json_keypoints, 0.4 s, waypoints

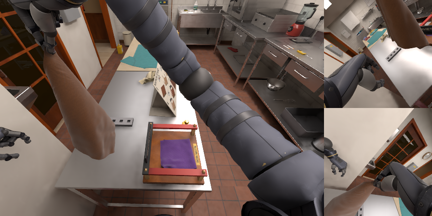R 494 149 584, 21 31 -93, 53 76 37, 0, tips 15 41 125, 17 51 126, 6 45 62, -10 43 56, -22 42 51. L 460 379 292, 22 -14 -97, -82 52 -26, 20, tips 15 -22 124, 15 -72 126, 6 -43 74, -10 -40 66, -21 -39 59. Base. Head -15 45. Camera 129 -21 695, 68 -18 -71, -26 -97 0
{"right": {"points": [468.2, 112.5, 695.6, 488.5, 141.6, 580.6, 499.0, 156.9, 588.0], "thumb": [14.8, 41.1, 125.3], "index": [16.6, 51.5, 125.6], "middle": [6.3, 44.9, 62.4], "ring": [-10.4, 43.4, 55.7], "little": [-22.0, 42.0, 50.8]}, "left": {"points": [433.9, 396.5, 407.8, 443.4, 389.6, 286.7, 476.4, 368.8, 297.2], "thumb": [14.7, -22.1, 124.2], "index": [15.3, -71.6, 125.5], "middle": [6.5, -43.5, 74.1], "ring": [-9.9, -40.0, 65.9], "little": [-21.3, -38.7, 59.2]}, "base": [0.0, 0.0, 0.000], "head": [-0.262, 0.784]}

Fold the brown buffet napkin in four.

{"right": {"points": [467.7, 112.8, 695.6, 488.4, 141.7, 580.5, 499.1, 156.8, 588.0], "thumb": [15.6, 55.3, 120.5], "index": [18.6, 38.2, 120.8], "middle": [6.3, 45.0, 62.8], "ring": [-10.6, 43.7, 55.4], "little": [-21.3, 41.2, 51.1]}, "left": {"points": [434.6, 395.8, 408.1, 444.3, 388.8, 287.0, 477.1, 368.1, 297.5], "thumb": [14.9, -21.6, 124.2], "index": [15.2, -71.6, 125.5], "middle": [6.5, -43.5, 74.0], "ring": [-9.9, -40.1, 66.2], "little": [-21.1, -38.8, 59.2]}, "head": [-0.141, 0.784]}
